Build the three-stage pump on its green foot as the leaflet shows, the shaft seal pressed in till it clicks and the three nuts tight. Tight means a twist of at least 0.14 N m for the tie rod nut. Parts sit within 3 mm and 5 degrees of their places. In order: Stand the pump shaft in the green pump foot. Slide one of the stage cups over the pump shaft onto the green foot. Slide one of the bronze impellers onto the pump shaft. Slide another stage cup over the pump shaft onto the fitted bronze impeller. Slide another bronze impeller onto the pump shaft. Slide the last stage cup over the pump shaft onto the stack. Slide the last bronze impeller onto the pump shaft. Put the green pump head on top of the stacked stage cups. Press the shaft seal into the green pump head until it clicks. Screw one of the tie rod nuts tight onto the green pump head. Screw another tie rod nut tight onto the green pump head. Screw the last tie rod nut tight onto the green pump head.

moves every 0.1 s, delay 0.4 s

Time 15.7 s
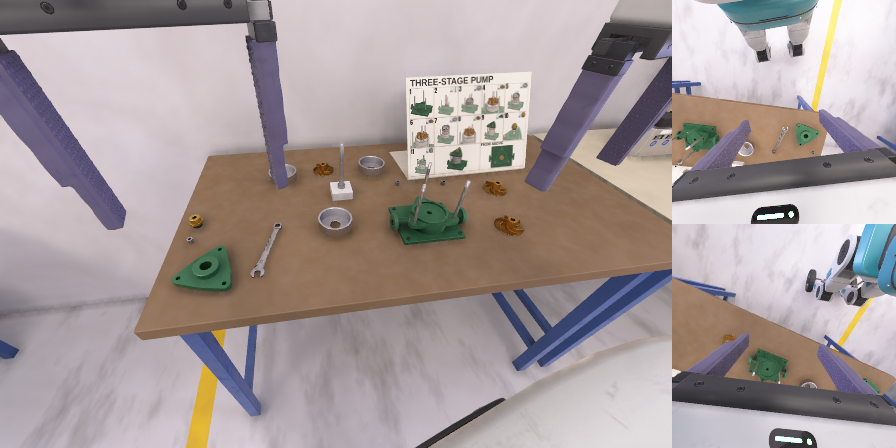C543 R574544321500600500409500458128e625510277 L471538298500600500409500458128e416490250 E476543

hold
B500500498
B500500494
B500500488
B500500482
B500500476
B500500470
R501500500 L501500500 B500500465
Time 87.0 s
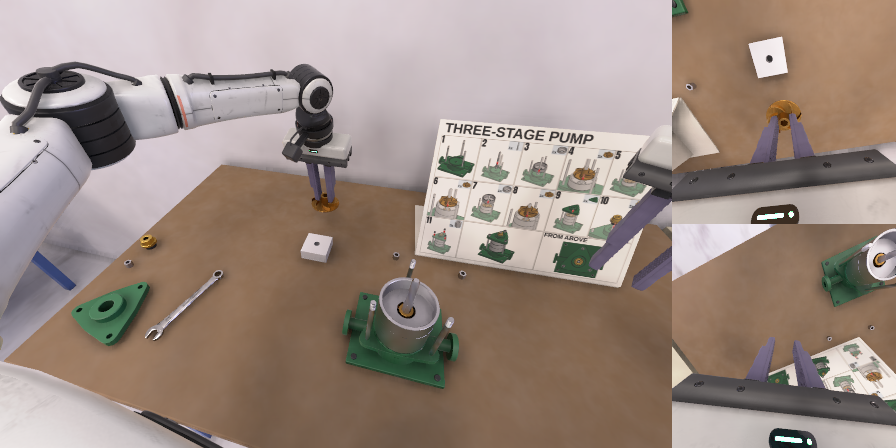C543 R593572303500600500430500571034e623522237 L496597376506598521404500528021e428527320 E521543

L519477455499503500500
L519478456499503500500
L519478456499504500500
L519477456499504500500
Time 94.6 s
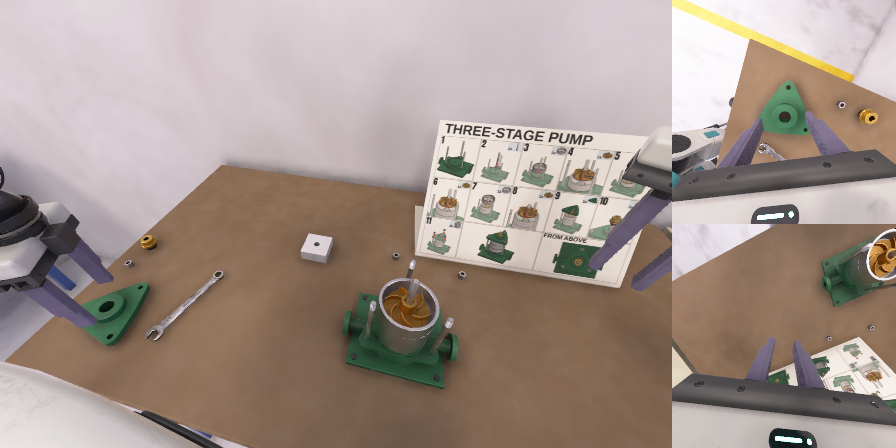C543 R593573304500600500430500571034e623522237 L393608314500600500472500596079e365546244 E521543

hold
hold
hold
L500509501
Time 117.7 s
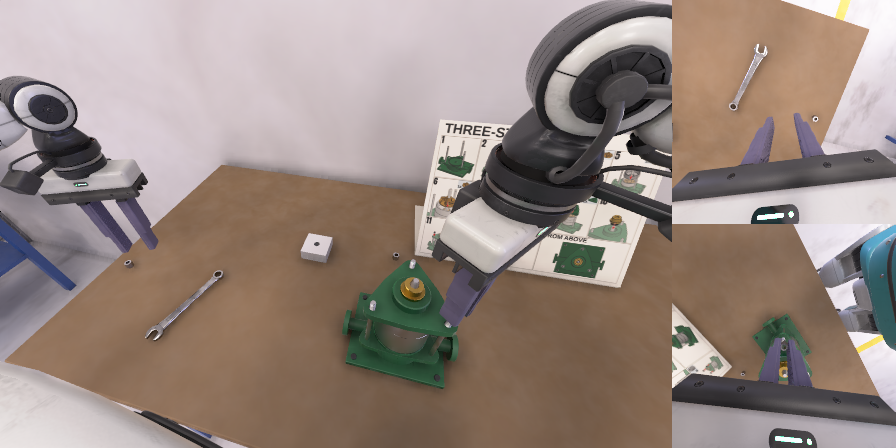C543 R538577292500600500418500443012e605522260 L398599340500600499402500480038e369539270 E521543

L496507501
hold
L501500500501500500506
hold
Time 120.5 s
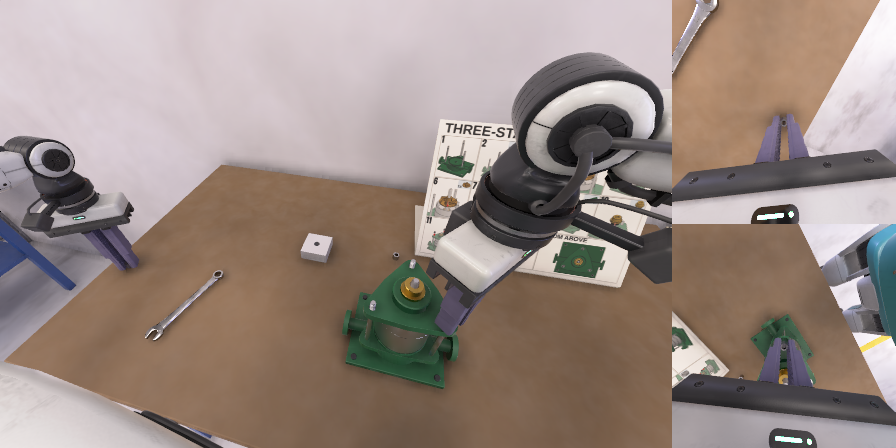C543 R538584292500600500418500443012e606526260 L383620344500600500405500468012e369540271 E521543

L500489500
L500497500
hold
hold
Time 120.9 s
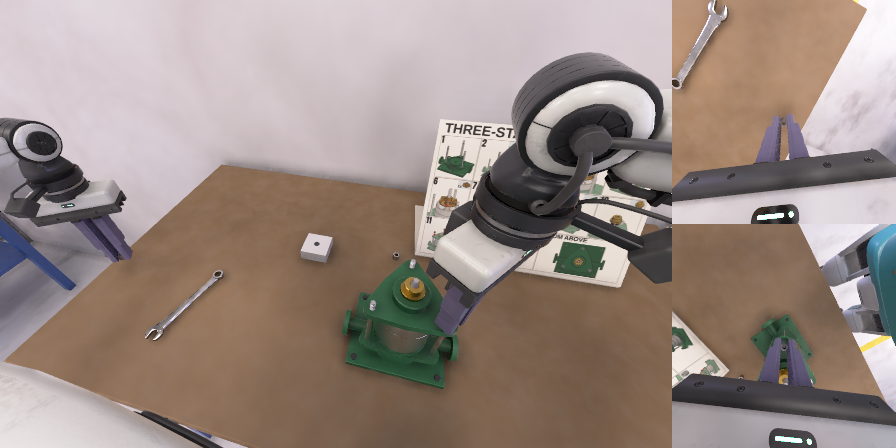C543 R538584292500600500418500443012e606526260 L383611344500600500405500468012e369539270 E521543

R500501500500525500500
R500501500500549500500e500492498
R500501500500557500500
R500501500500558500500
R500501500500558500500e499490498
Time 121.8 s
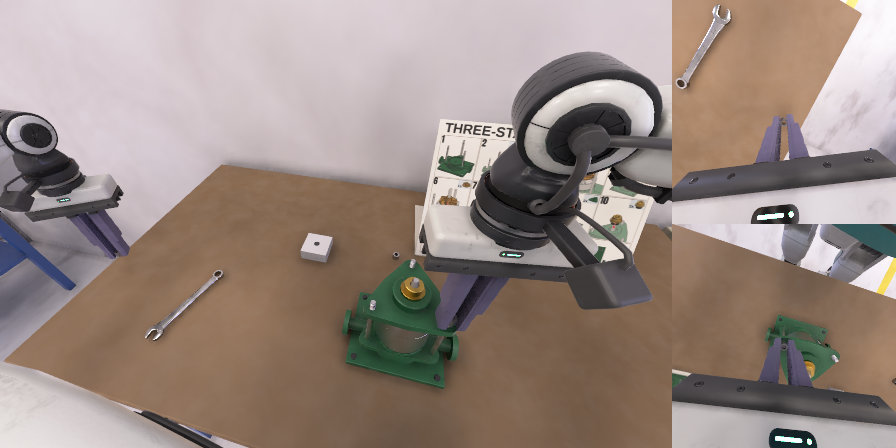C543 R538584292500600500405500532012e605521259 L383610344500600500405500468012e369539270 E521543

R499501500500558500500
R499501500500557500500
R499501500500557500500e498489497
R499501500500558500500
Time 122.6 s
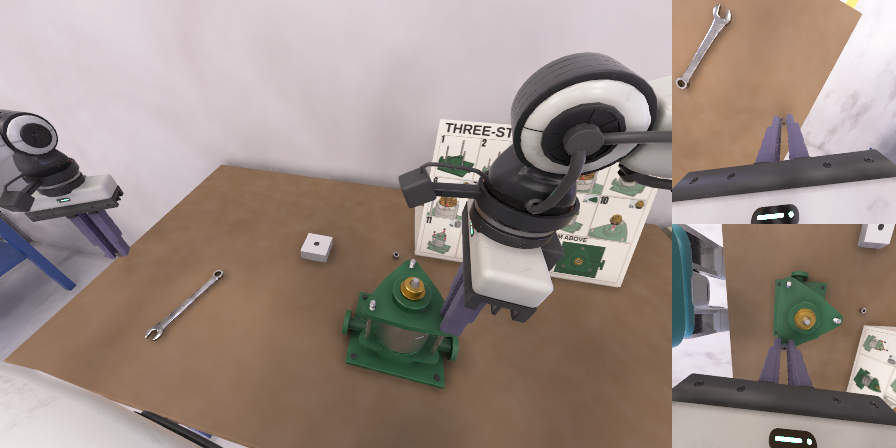C543 R538584292501600500551500586012e604512257 L383610344500600500405500468012e369539270 E521543

R500500500500557500500
R500500501500558500500e494484495
R500500501500558500500
R500500501500558500500
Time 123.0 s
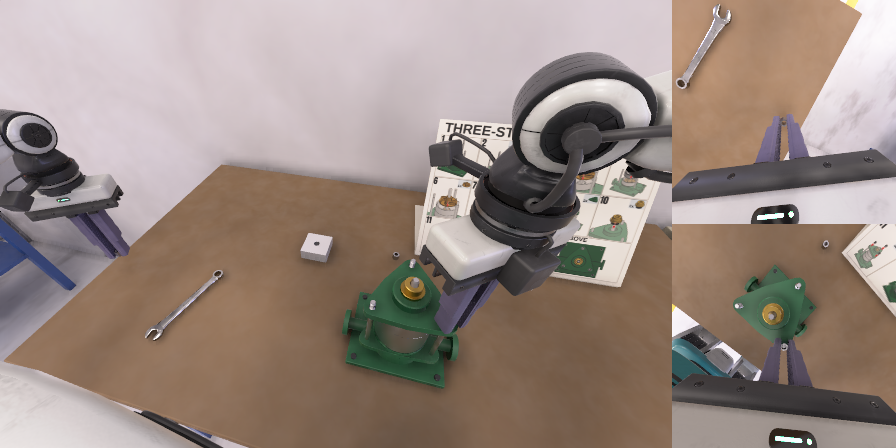C543 R538584292500600499599500514012e603506255 L383610344500600500405500468012e369539270 E521543

R500500500500558500500
R500500500500557499500
R500500500500554499515
R500500500500535500510
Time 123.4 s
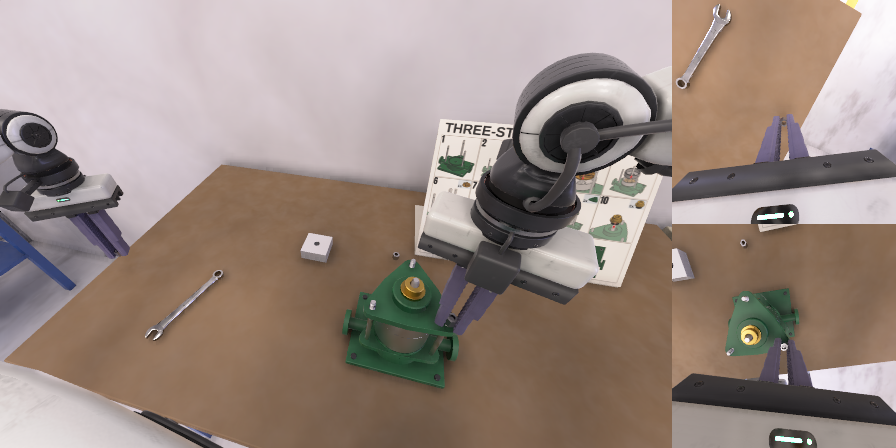C543 R538584292500600499573500432012e600500253 L383610344500600500405500468012e369539270 E521543

R500500500500514500500
R500500500500504500500
hold
hold
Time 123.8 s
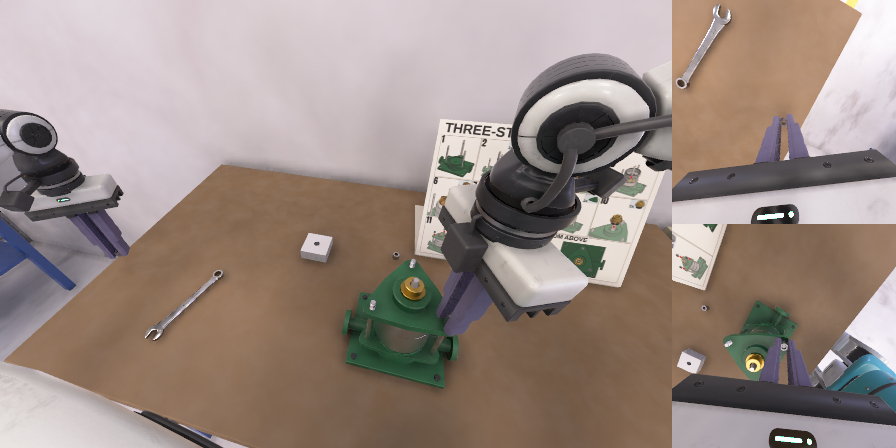C543 R538584292500600500499500400012e597494251 L383610344500600500405500468012e369539270 E521543

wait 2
R500500500500476500500
R500500500500452500500e506511505
R500500500500445500500
R500500500501444500500
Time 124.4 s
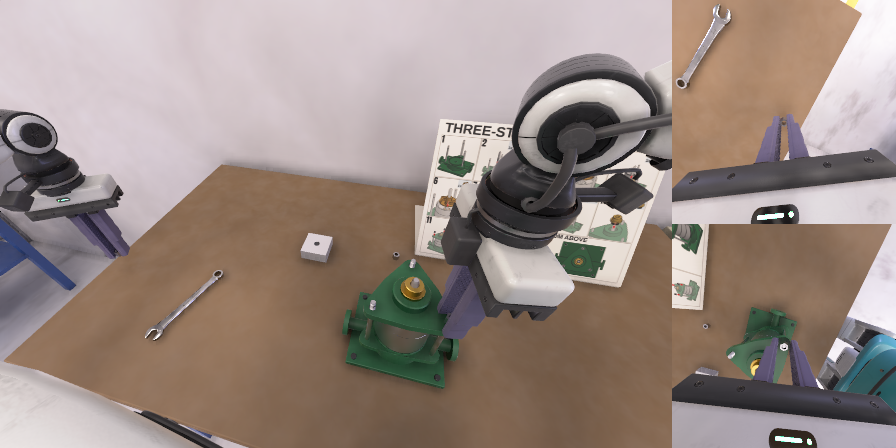C543 R538584292499600500493500400022e597494251 L383610344500600500405500468012e369539270 E521543

R500500500500444500500
R500500500500444500500
R500501501500444500500
R500501500500444500500e504511503
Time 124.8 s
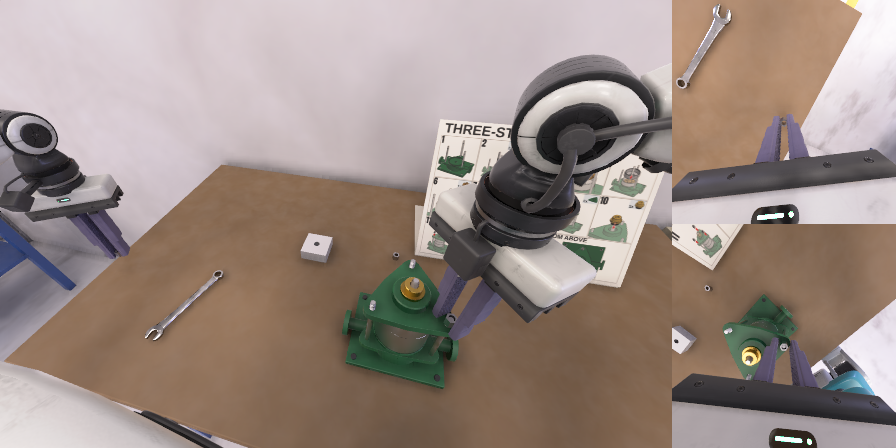C543 R538584292500600500557500418022e600500253 L383610344500600500405500468012e369539270 E521543

R500500500500444500500
R500499500501444500500
R500500500500444500500
R500501500500444500500
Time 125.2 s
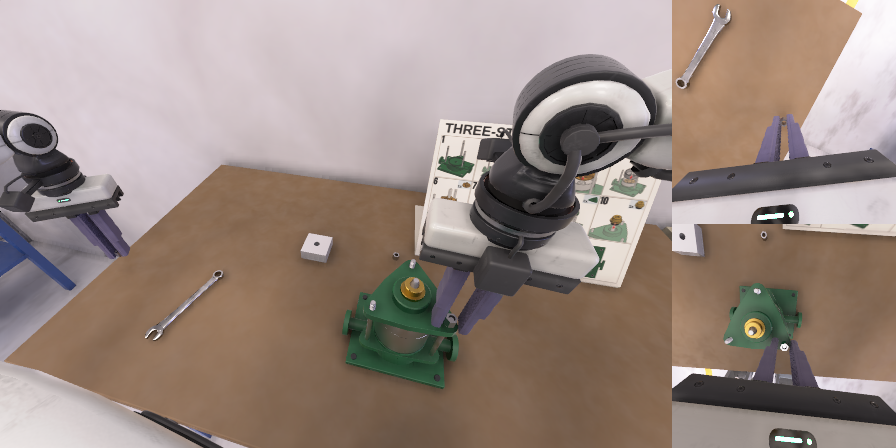C543 R538584292500600499600500491022e602506255 L383610344500600500405500468012e369539270 E521543

R500500500500444500500e502509503
R500500500500444500500
R500500500500444500500
R500501500500444500500 L500500500
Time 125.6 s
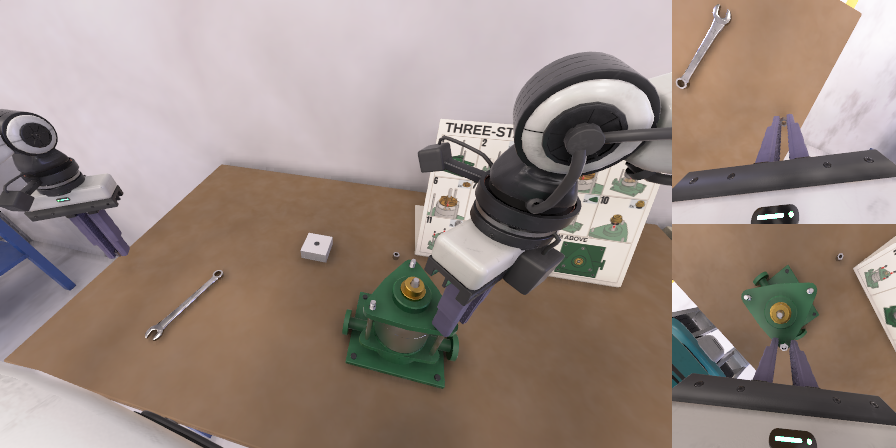C543 R538584292500600500571500570022e604512257 L383610344500600500405500468012e369539270 E521543

R500500500500444500500e501508502
R500500500500444500500
R500500500500444500500
R500500500500444500500
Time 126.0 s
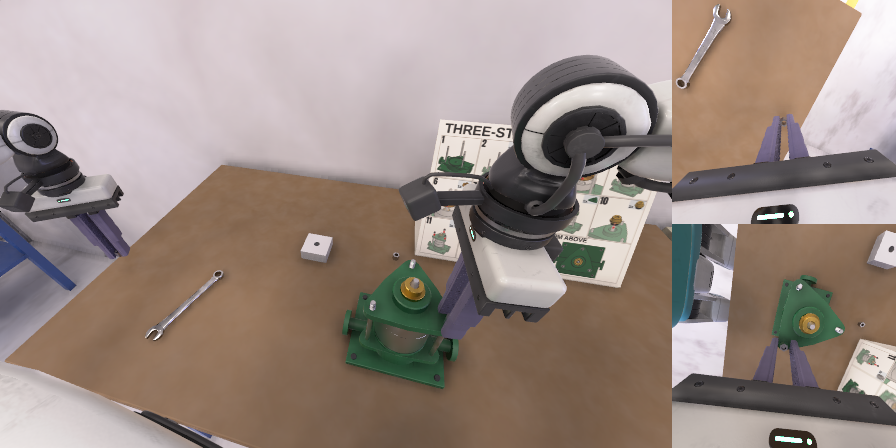C543 R538584292500600500493500600022e605517258 L383610344500600500405500468012e369539270 E521543

R500500500500444499500e499507503
R500500500500444499500
R500500500500444500500
R500500500500447500478
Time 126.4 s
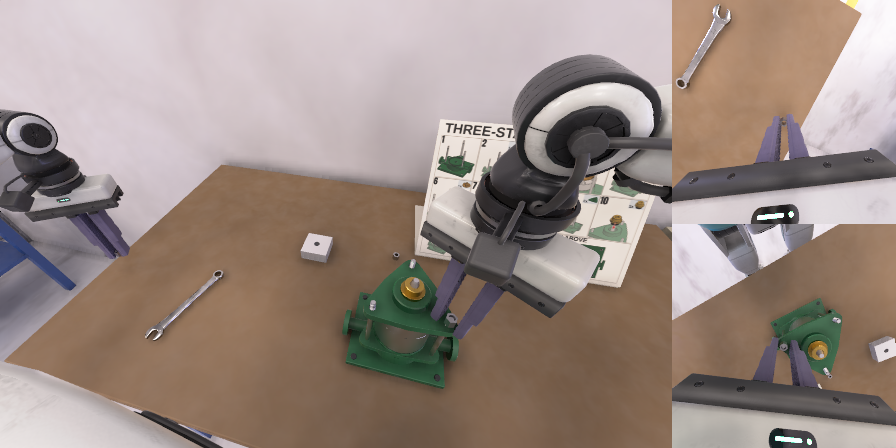C543 R538584292500600500419500559022e606521259 L383610344500600500405500468012e369539270 E521543

R500501500500466500500e501502500
R500500500500486500500
hold
hold
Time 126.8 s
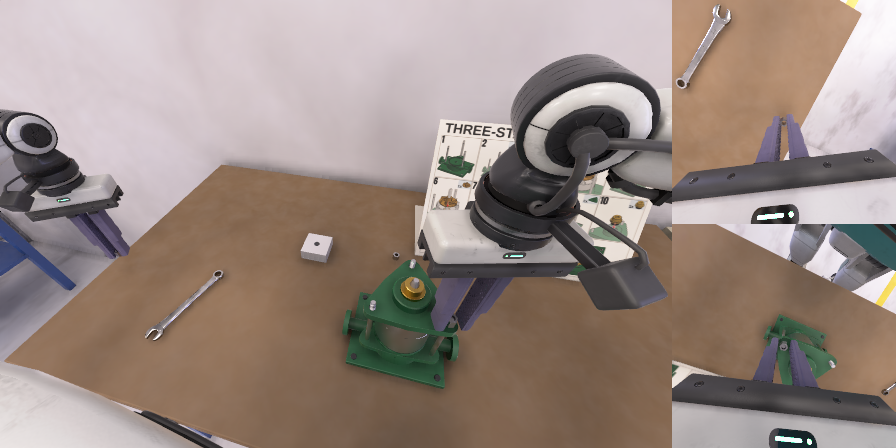C543 R538584292500600500403500477022e606525260 L383610344500600500405500468012e369539270 E521543

hold
hold
hold
hold
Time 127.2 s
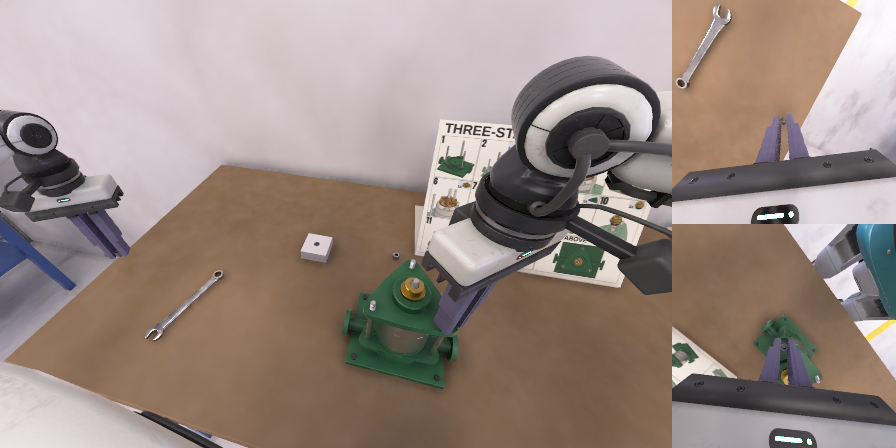C543 R538584292500600500410500457012e606525260 L383610344500600500405500468012e369539270 E521543

R500499499
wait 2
R500499499500524500500
R500499499500548500500
R500499499500556500500
R500499499500556500500e499490498
R500499499499556500500
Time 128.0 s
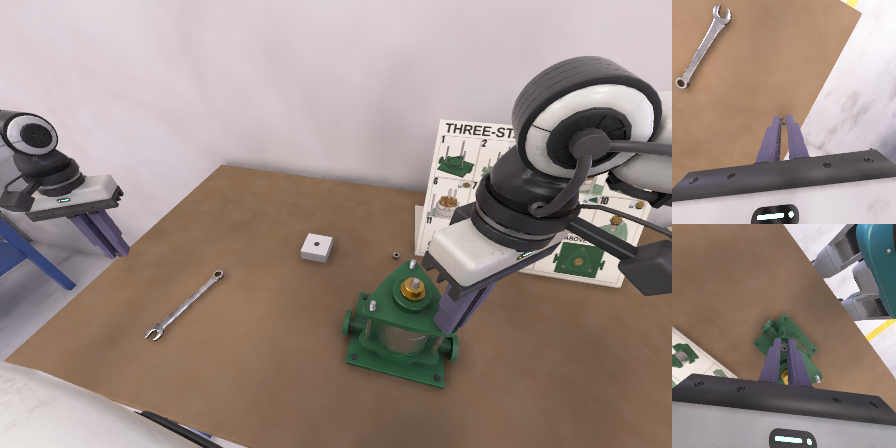C543 R538584292500600500404500471012e606524260 L383610344500600500405500468012e369539270 E521543

R500499499499557500500
R500499499500557500500e499488497
R499499499500556500500
R499499499500556500500
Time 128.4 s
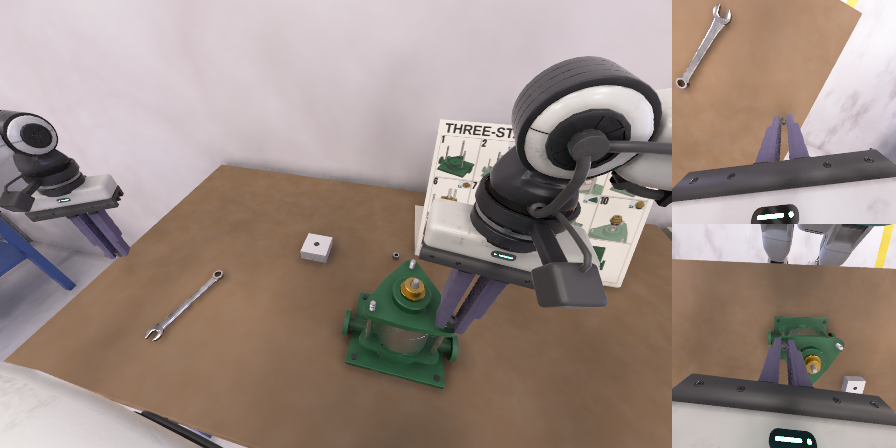C543 R538584292500600500416500554012e606521259 L383610344500600500405500468012e369539270 E521543

R499499499500557500500
R499499500500557500500e498488497
R499499500500556500500
R499499500500556500500
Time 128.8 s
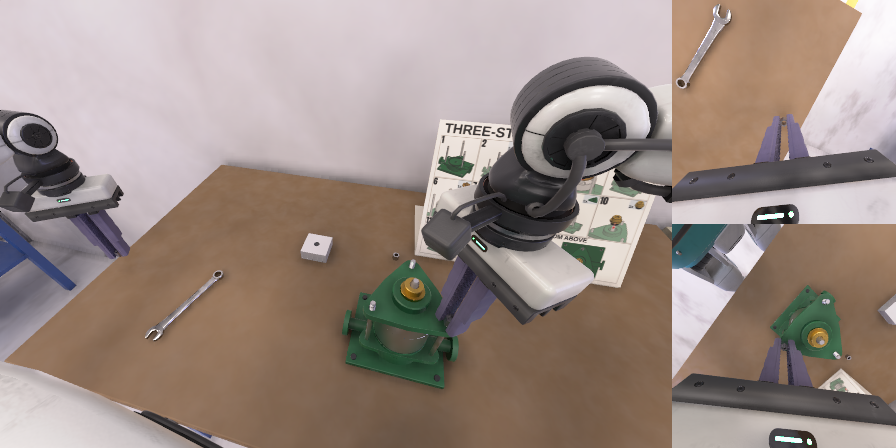C543 R538584292501600500487500599012e605517258 L383610344500600500405500468012e369539270 E521543

R499499500500557500500e499487495
R499499500500557500500
R499499500500556500500
R500499500501556500500
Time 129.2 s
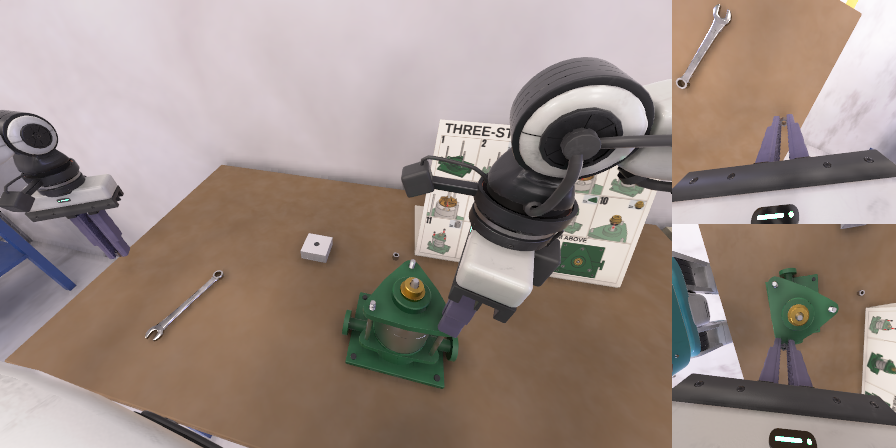C543 R538584292501600500568500574012e604512257 L383610344500600500405500468012e369539270 E521543

R500499500500557500500e495484494
R500499501500557500500
R500499501500556500500
R500499500500556500500
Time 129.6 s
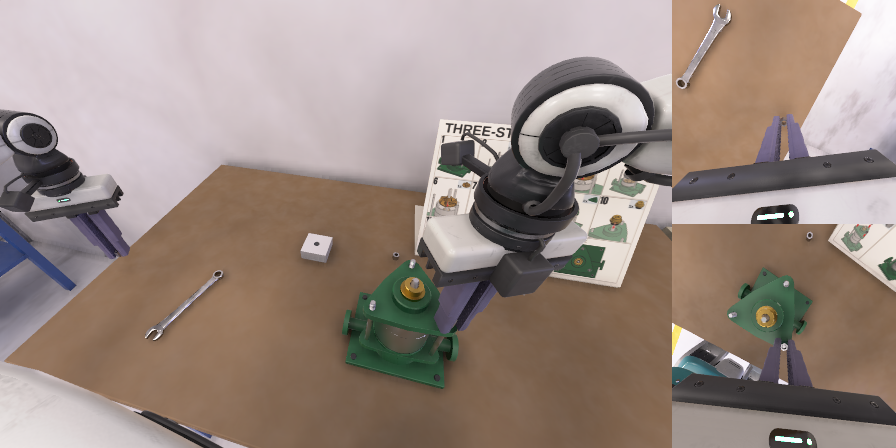C543 R538584292500600500600500495012e603507255 L383610344500600500405500468012e369539270 E521543

R500499500500557500500
R500499500500557500500
R501499500500553499514e490482494
R501499500500534500510
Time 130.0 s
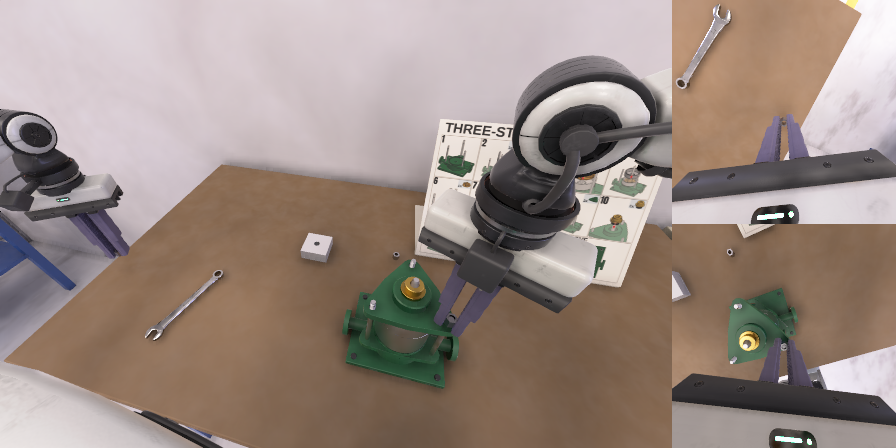C543 R538584292499600500560500420012e600500253 L383610344500600500405500468012e369539270 E521543

R501499500500514500500
hold
hold
hold
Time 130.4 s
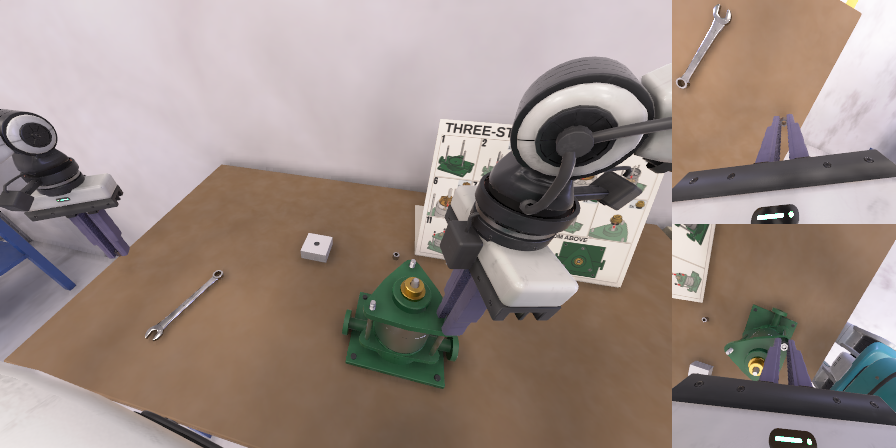C543 R538584292499600500492500400018e597494251 L383610344500600500405500468012e369539270 E521543

hold
hold
hold
hold
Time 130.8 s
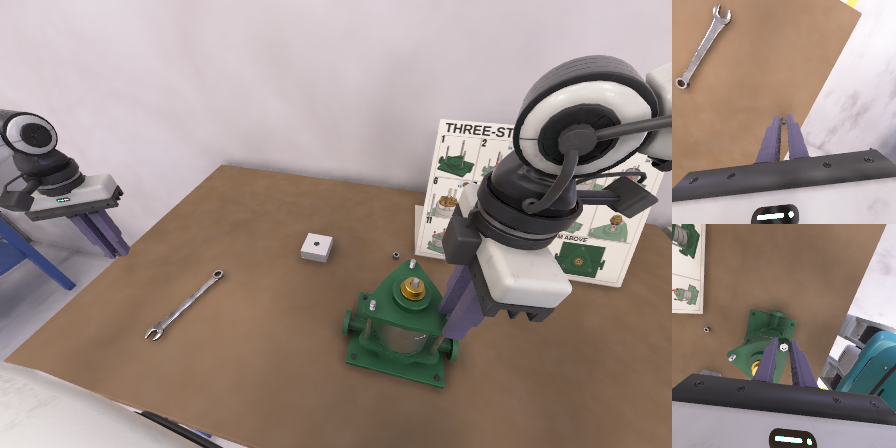C543 R538584292499600500489500401022e597494251 L383610344500600500405500468012e369539270 E521543

R499501500
hold
R500500500
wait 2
R500500500500476500500
R500500500500452500500
R500500500500445500500
R500500500500444500500
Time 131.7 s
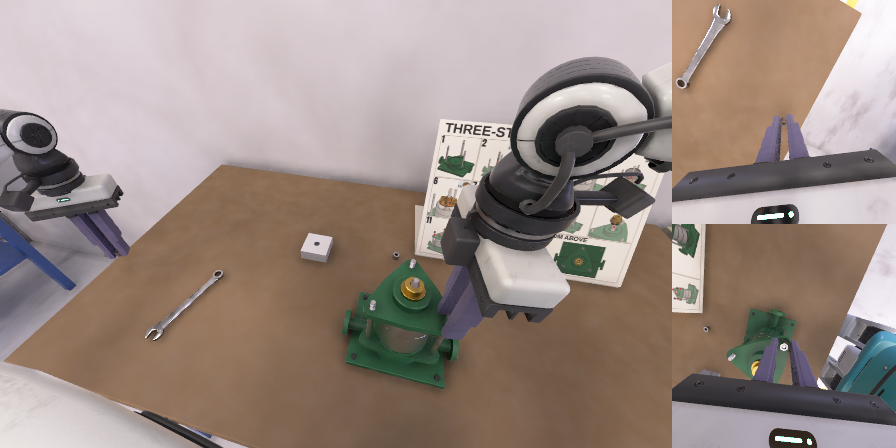C543 R538584292500600500489500401022e597494251 L383610344500600500405500468012e369539270 E521543

R500500500500444500500e506512504
R500500500500444500500
R500500500501444500500
R500500500501444500500
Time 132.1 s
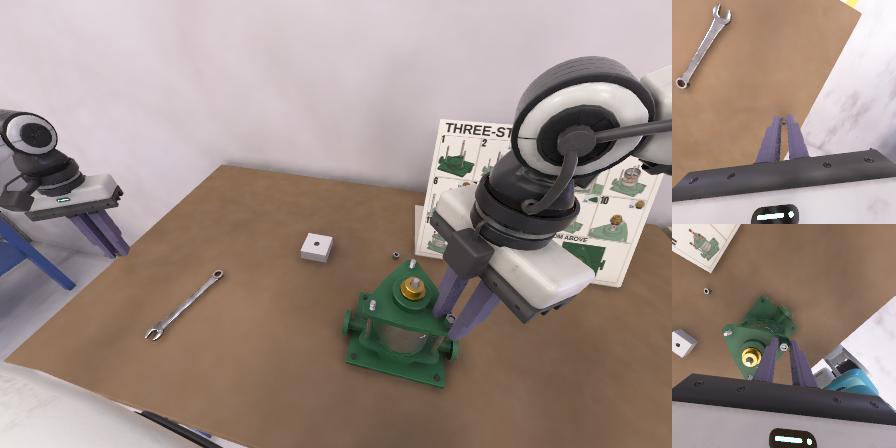C543 R538584292500600500554500416022e600501253 L383610344500600500405500468012e369539270 E521543

R501500500500444500500
R500501500500444500500e503511504
R500501500500444500500
R500500500500444500500
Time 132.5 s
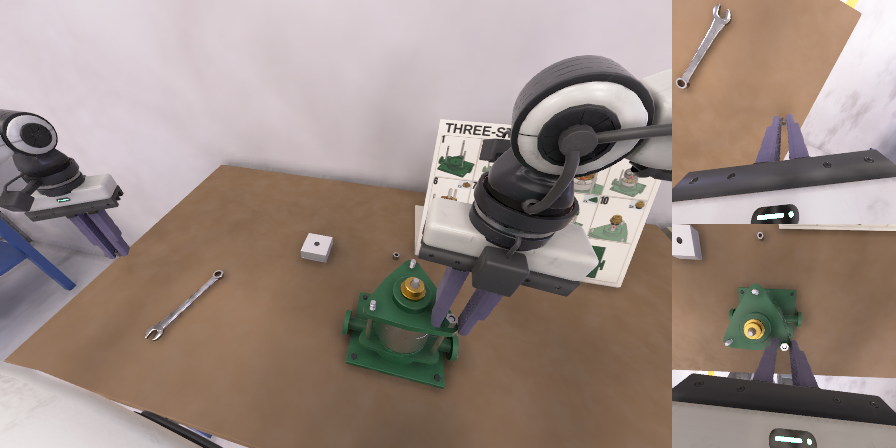C543 R538584292500600500599500487022e603507255 L383610344500600500405500468012e369539270 E521543

R499500500500444500500
R500500500500444500500
R500500500500444500500e501508502
R500500500500444500500
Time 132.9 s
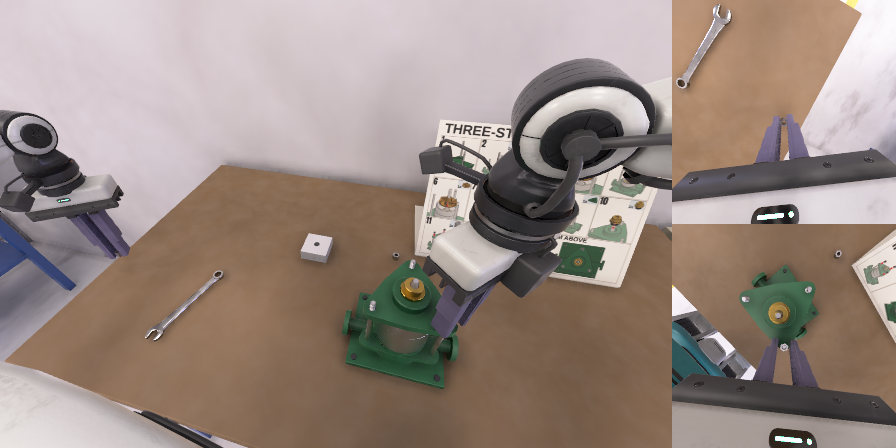C543 R538585292500600500574500567022e604512257 L383610344500600500405500468012e369539270 E521543

R500500500500444500500
R500500500500444500500
R500500500500444500500
R500500500500444500500e500506502
